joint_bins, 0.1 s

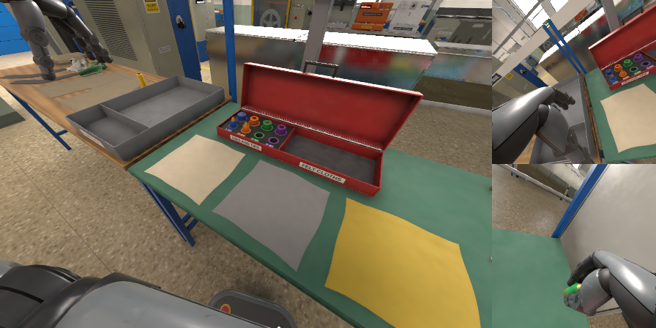R joints 68 119 -87 69 -83 52 -147, 413 -754 76, 0 1 -100, 46 -89 -1, 15, tips 17 30 123, 25 59 124, 6 65 125, -13 42 57. L joints -23 97 70 109 102 -98 23, 412 444 322, 0 0 -100, -100 0 0, 96, tips 17 13 122, 29 -106 123, 6 -107 125, -18 -107 121. Torso joints 462. Base. Head 14 46. Camera 129 19 418, 68 17 -72, 25 -97 0

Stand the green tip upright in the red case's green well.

130 131 136 136 124 135 128 0 129 130 127 128 127 127 128 127 127 128 129 127 128 128 128 128 128 128 128 255 128 128 128 128 128 128 128 128 128 128 128 128 128 128 128 128 128 128
